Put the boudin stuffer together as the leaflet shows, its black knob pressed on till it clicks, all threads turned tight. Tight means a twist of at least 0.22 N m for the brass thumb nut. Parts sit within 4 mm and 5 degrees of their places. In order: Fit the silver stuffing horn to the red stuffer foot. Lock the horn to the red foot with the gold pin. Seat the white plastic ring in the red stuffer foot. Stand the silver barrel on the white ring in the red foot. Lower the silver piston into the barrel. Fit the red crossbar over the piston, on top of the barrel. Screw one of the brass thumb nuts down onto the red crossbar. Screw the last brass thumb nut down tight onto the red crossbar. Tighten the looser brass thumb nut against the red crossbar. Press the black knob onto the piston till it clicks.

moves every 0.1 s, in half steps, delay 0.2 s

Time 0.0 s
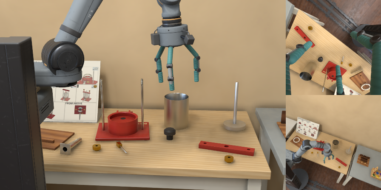C518 R528598581508600495473497404128e473502561

hold
R500506500
R500520500e500518500
R500536500e500536500
R500548500e500546500
R500550500e502546500
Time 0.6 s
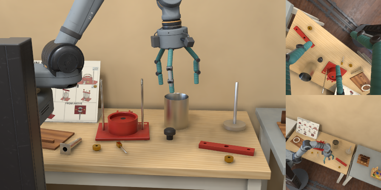C518 R528604581508600495473497404128e473506561

R500548500e502544500
R500540500e500540500
R500526500e496536499
R500510500e496522499
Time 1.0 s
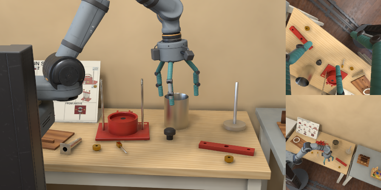C518 R528613581508600495473497404128e474516561

hold
R500500500
hold
hold
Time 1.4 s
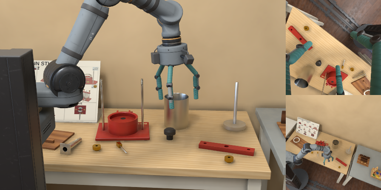C518 R528614581508600495473497404128e473518560

R494488503500502500460
R485474507500504500460
R464462517500508500460
R444462529500510500460
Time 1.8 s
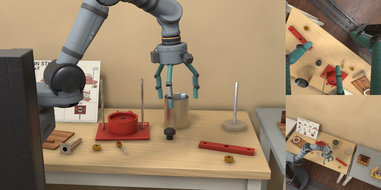C518 R527612582508600495471497404122e471517560

R424476541500512502460
R413494545500512502460
R409512548498512502463
R409522548499514504500
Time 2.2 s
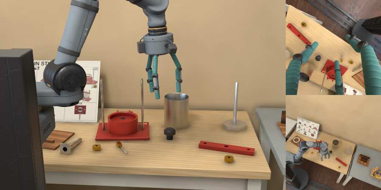C518 R509607590508600494462498407083e460513562

R409528548499514504500
R411532545499514504500
R411534545499512504500
R411536545499512504500
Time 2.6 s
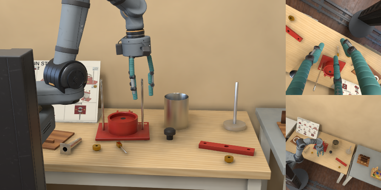C518 R492612599505600493454496411060e452511566

R413538545499514504500
R413540545499514504500
R413542545499514506500
R413542545499512504500
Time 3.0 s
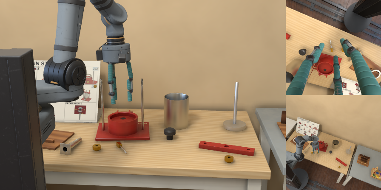C518 R473620609503600491446494416060e448511574

R415542544501512504500
R414542542501514504500
R414544542499514504500
R415546544498514502500
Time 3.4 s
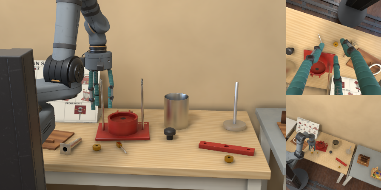C518 R454630618499599490438492422060e443512587

R417548544500512502500
R418550542500512502500
R426552538500512502500e468530567
R437552534500512502500
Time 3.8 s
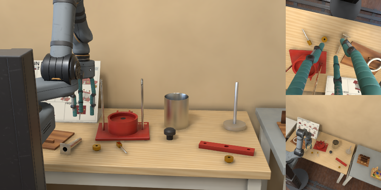C518 R436640627498599488431490428060e436517604

R456544525502510502500
R472530515502506502500
R487516507
hold
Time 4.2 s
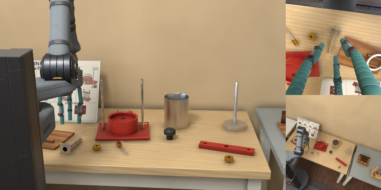C518 R425650632497599488426490434060e430523615

hold
hold
R502510500502500500500
R504526501506500497500
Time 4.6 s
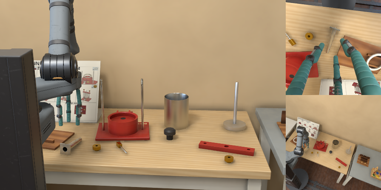C518 R425650632496599489426490434060e430523616

R506546501507502497500
R506560501509502496500
R506568501509502496500
R504566501510500498500
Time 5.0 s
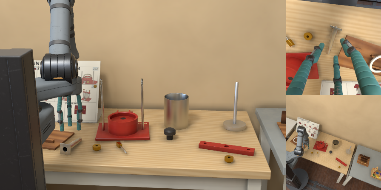C518 R426659632498600494425494434060e429529621

R502556500506500499500
R502542500504500499500
R500526502
R500514502
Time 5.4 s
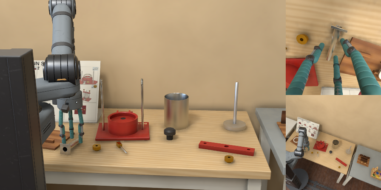C518 R427672632500600498425499434060e429539625

R500506502
R500502500
hold
hold
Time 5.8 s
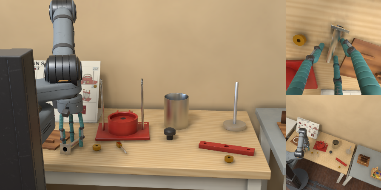C518 R427674632500600498425499434060e429542625

R500500500500500500465
hold
hold
hold
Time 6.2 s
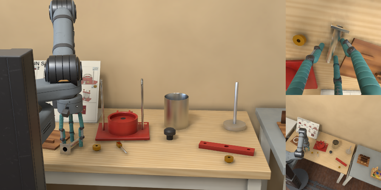C518 R427674632500600498425499434055e429542625

hold
hold
hold
hold
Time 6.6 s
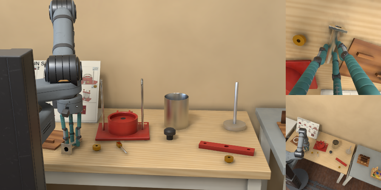C518 R427674632500600498425499434032e429542625

R500500500500500500492
hold
hold
R500500500500500500504
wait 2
R500494500
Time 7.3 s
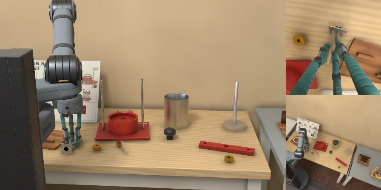C518 R427674632500600498425499434031e429542625

R498488500
R487480505
R471474509500498500500
R449466522500494500500
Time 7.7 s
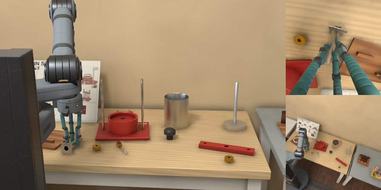C518 R426672632500600499425499434031e428539624

R433460535500492500500
R425458547500494500500e434464527
R427454558500494498500e440470507
R442450570500492500500
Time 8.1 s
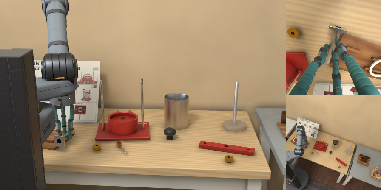C518 R415664638499600499428499431031e417531628

R458446581502490500500
R474444588502490502500
R485446592502492500500
R496448588502494500500
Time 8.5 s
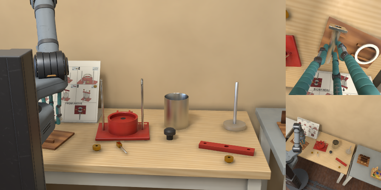C518 R403653654500600499432499427031e411527628

R505454580502494500500
R507464562502494502500
R508478541
R504488522502498500500
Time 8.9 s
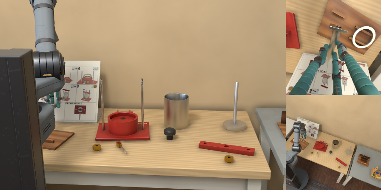C518 R403643672500600499436499423031e411528631

hold
hold
R500500498
hold
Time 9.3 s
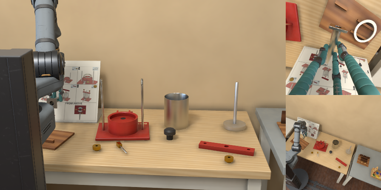C518 R403641676500600500437500422031e412529631

hold
B500496500
B500484500
B500469500
B500455500
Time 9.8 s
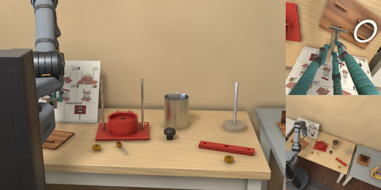C518 R404641676500600500437500422031e414529631

B500447500
B500447500
B500453500
B500465500
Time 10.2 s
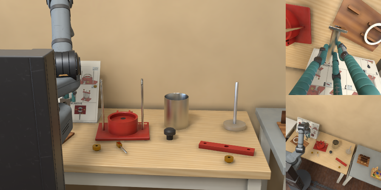C518 R424641674499600500437500422031e435529629

B500480500
hold
hold
hold
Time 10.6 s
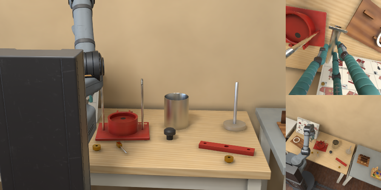C518 R438641672499600500437499422031e446529628

hold
hold
hold
hold
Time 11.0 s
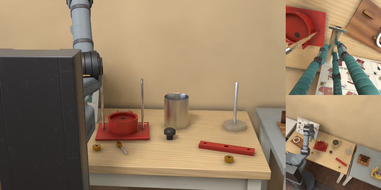C518 R436641672500600500437500422031e445529628

hold
R505492513
R512484530500498500500
R520476555500494500500
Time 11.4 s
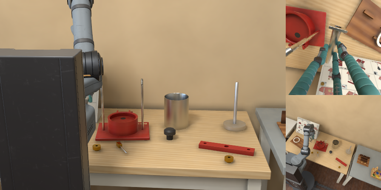C518 R436641673500600500437500422031e445529628

R530472574502492500500
R544474581502494500500
R558484581502494500500
R570500572504492499500
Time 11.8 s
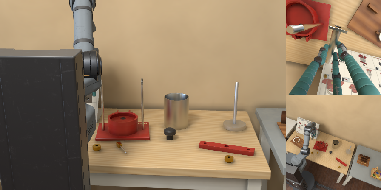C518 R442635685499600500440499420031e448535635

R580518560504492499500
R585534541504492499500
R586548525504492499500
R583554509504492499500
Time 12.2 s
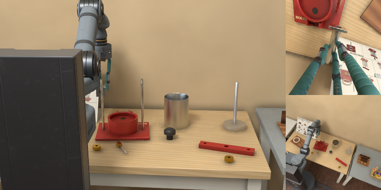C518 R457637699499600500445500417031e456547644

R575554500502494500500
R556542496502496500500
R536528495
R516512497500498498500
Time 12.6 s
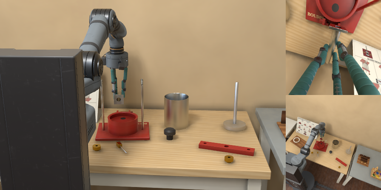C518 R474649701499600501449501414031e466555645

hold
hold
hold
hold
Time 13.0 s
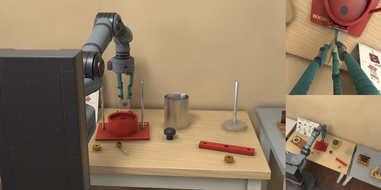C518 R477651701500600501450501413031e467556646

R498500498
R498502498500502500500
R496504499
R494504499500502500500
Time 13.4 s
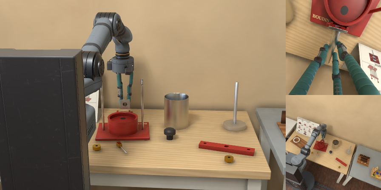C518 R477652701500600502449501414031e466556645

R492506500502502500500
R494508501502502500500
R498508500500502500500
R500510498
